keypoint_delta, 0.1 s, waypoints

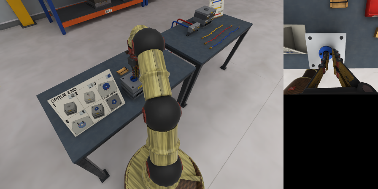R -46 743 772, 0 100 0, 72 0 69, 11. Camera 910, 0 79 62, 100 0 0

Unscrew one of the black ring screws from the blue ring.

R500500501508499506491499491
